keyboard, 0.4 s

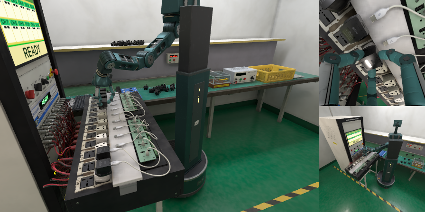R -310 350 845, -8 100 -1, 74 5 -67, 35, tips 0 -27 151, 20 12 151, -23 14 151. Base. Camera 540, -1 41 91, 100 2 0

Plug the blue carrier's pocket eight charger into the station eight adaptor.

> f4 x15
